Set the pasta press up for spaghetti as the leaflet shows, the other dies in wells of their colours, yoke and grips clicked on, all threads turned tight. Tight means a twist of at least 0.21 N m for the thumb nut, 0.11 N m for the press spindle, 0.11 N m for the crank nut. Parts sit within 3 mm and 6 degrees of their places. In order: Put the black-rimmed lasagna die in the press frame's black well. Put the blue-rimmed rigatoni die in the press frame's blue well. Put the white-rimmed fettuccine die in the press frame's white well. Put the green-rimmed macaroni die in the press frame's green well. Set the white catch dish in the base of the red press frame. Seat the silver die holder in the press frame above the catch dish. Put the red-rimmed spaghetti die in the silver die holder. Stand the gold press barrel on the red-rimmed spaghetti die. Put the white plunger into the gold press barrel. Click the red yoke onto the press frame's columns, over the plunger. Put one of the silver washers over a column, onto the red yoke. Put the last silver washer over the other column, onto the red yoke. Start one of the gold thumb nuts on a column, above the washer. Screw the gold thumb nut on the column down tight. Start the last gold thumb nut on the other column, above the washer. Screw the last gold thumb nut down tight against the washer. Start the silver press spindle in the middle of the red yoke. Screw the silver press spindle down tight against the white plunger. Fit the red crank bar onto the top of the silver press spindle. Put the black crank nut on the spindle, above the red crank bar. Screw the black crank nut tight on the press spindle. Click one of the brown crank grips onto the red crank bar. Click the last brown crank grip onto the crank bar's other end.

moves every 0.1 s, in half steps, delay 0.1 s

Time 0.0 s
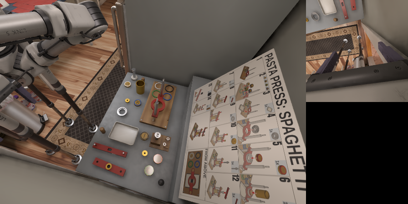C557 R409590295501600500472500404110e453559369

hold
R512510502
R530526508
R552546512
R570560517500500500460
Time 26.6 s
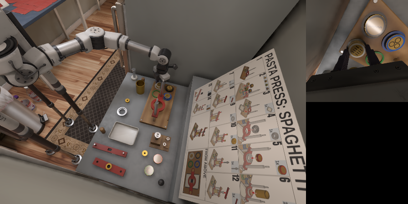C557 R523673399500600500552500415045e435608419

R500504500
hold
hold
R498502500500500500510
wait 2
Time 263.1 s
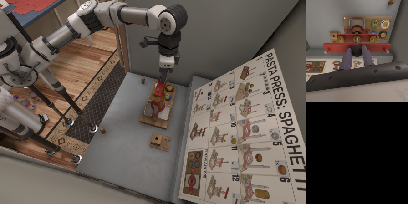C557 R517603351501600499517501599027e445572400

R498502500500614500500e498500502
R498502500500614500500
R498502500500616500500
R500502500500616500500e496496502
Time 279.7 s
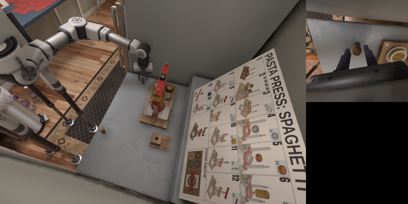C557 R496675410500600500600500503037e410606435

hold
R500500500500500500500
R500500500500500500472
hold
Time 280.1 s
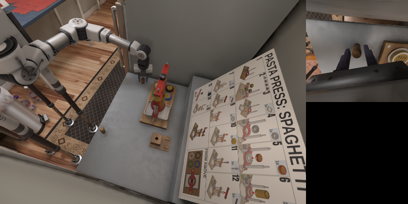C557 R496677410500600500600500503037e410607435

hold
hold
hold
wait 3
R500476498
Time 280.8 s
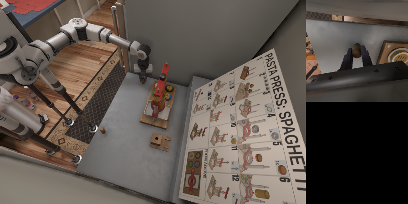C557 R496676410500600499600500502022e410607435

R504446494
R512418486
R518400476e518458492
R522390470502498500500
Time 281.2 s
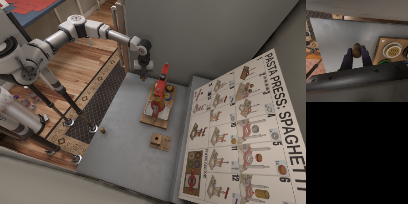C557 R497666409500600500600500502022e411601435

R524386468
R524386468500500500500
R524386468
R526388466
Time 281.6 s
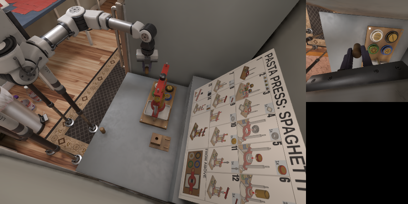C557 R502641402500600500600500503022e417590431

R528388464
R530390460
R532392454
R539400446
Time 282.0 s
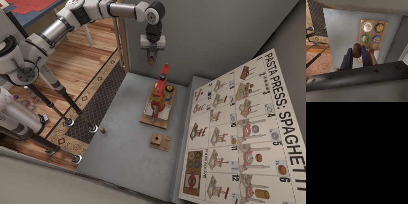C557 R507617394500600500600500502022e424577424

R545408440
R547422434
R547436434
R536464448
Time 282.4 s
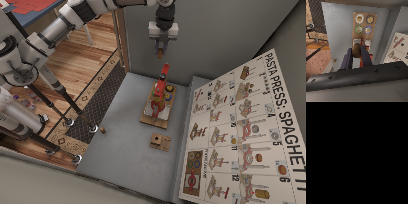C557 R516596380500600500600500502022e436567409

R524490464
R514500484
hold
R500500500
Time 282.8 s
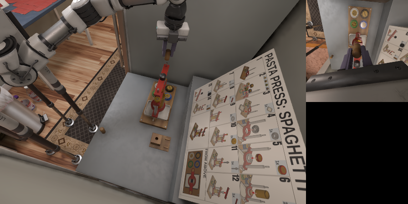C557 R522592372500600500600500502022e442565400

hold
R500500498
R500502488500500502500
R500506478500500504500
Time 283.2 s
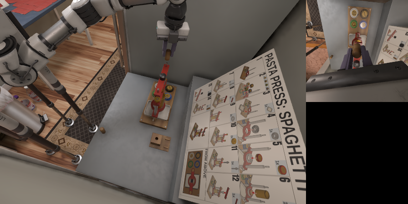C557 R522592372500600500600500502022e442565400

R500508480
R500508490
R500510498
R500514500
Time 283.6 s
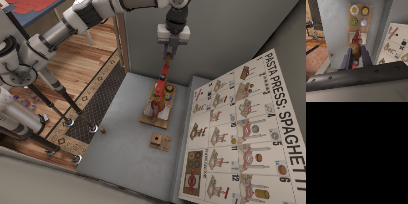C557 R522593368498600500600502502022e444566399

R500518500
R500520500
R500518500
R500514500
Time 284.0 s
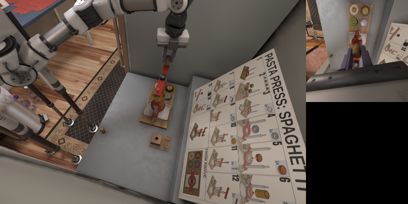C557 R522597368498600500600502502022e444567400

R500508500
R500504500
hold
hold
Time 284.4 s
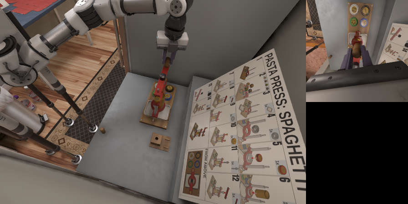C557 R522599368498600500600502502022e444568401

R500506500
R500510500
R500514500
R500516500
R500520500
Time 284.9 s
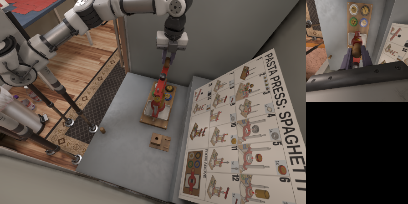C557 R522599368499600500600501502022e443568401

R500522500
hold
hold
R500512500
R500506500
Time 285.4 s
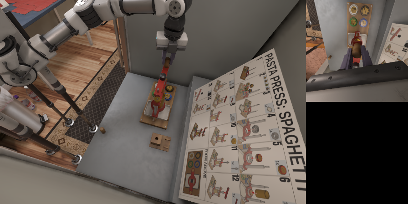C557 R522599368499600500600501502022e443569401

R500504498
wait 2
R500500500
R500498500
R500496498
hold
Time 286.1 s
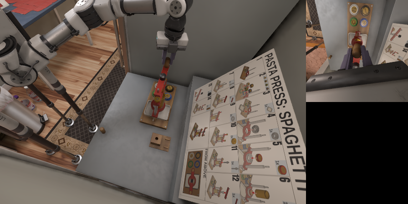C557 R522599368498600500600502502022e443568401

hold
R500500500
hold
hold
hold
R500500500500500500510
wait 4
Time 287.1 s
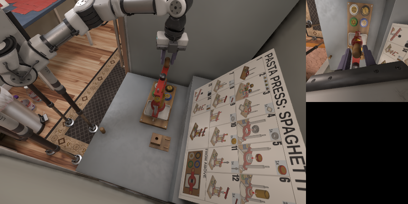C557 R522599368498600500600502502032e443568401

hold
R500492500
R500470500
R498452498
R492448494
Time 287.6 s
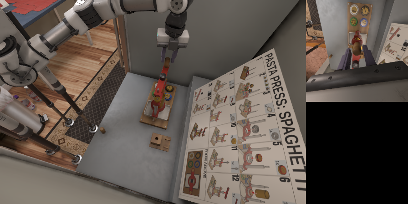C557 R522595368498600500600502502032e444567400

R476458486
R448478468
R424502453498500500504
R409520443
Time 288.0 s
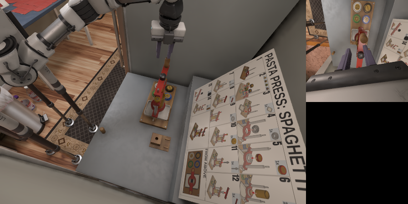C557 R514588363499600500600501502032e441563400

R403534439
R403544439
R405552439
R409560443
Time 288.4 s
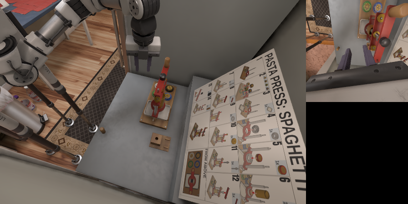C557 R493596351499600500600501502032e433563410

R412570447
R418580449498500500500
R424588451
R430594455
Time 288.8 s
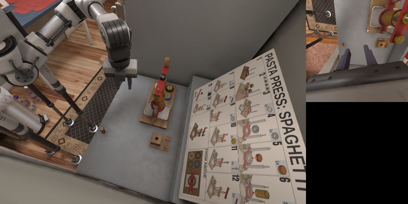C557 R475612340500600500600500502036e429567416

R434596459500500500500
R436598459
R434598459
R434596459
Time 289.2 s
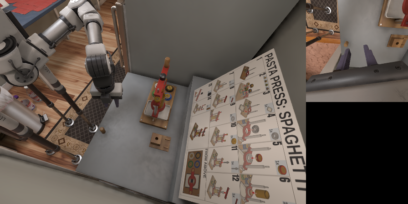C557 R461634331500600501600500502036e432573416

R436596461
R440594463
R448586470
R464570480
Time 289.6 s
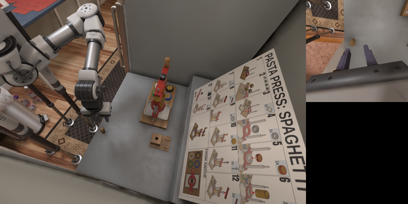C557 R447655323500600500600500503036e439579412

R480548488
R490522494
hold
hold
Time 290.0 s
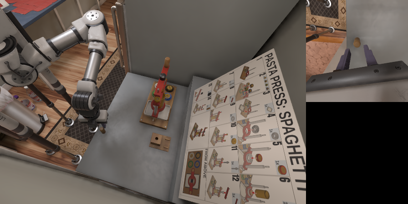C557 R443663321500600500600500503036e443584408

hold
R502522502
R500546502
R500554500
R500550500500500498500
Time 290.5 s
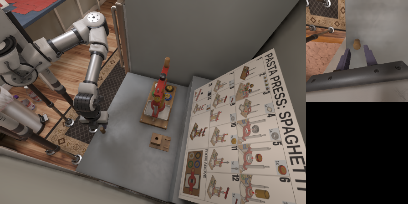C557 R444668321499600500600501503036e444587408

R498540500
R498528500
hold
R500504500
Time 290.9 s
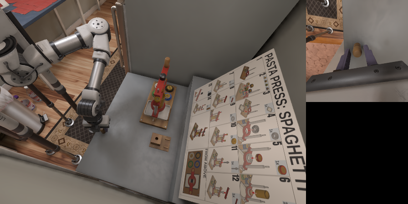C557 R443677321500600500600500503036e446592407

hold
R500500500500500500472
hold
hold
hold
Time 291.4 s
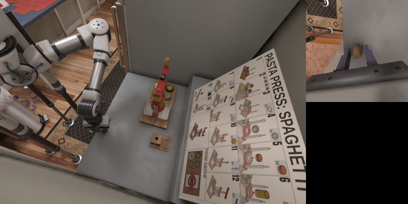C557 R444677321500600500600500503036e446592407

hold
hold
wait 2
R504474502
R510446502
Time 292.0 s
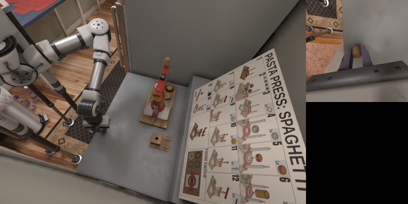C557 R444677321500600500600500503022e446592407

R526422506
R542406508
R552396510
R556392513
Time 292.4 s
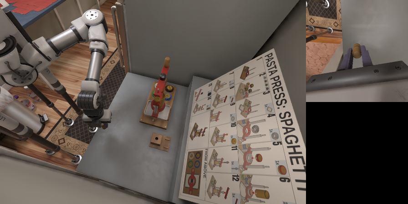C557 R449662322500600500600500503022e442582409

R558392515
R560392515
R560392513
R562394513
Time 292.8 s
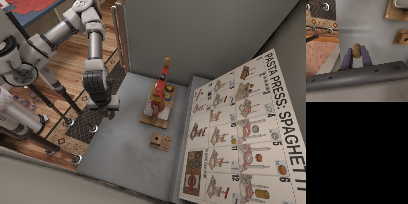C557 R461638325500600500600500502022e437572411

R566396515
R570400517
R578406519502498500500
R586414519
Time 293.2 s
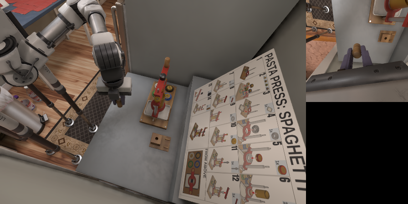C557 R474615327500600500600500502022e435565409

R594424521
R598432523
R600442525
R596456523
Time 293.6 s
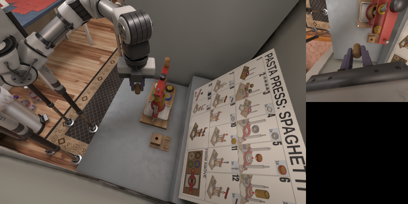C557 R494597332499600500600501503022e440561400

R576478517
R552496512
R528502508
hold
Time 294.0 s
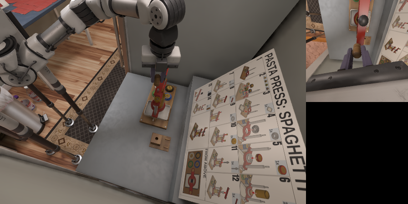C557 R510591335500600500600500503022e445560392

hold
hold
R500506488
R498510478
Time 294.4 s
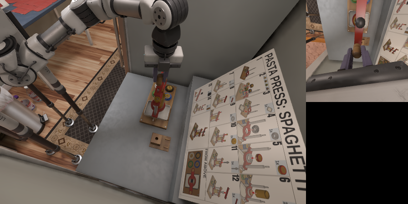C557 R511591335500600500600500503022e446561391

R498510480
R500508490
R500510496
R500514498
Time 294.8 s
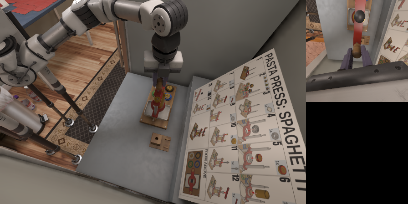C557 R511593332500600500600500503022e447561390

R500518500
R500518500
R500518500
R500514500
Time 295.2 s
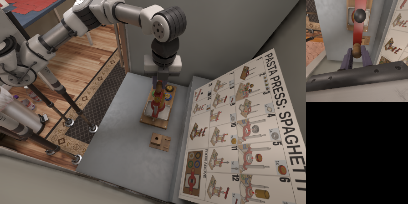C557 R511597332500600500600500503022e447563391

R500510500
hold
R500502500
hold
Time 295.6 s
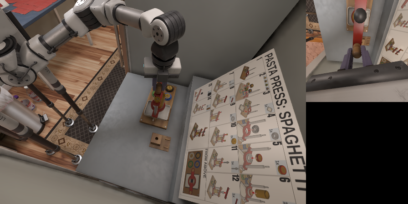C557 R511599332500600500600500503022e447564391

hold
R500504500
R500510500
R500510500
R500514500
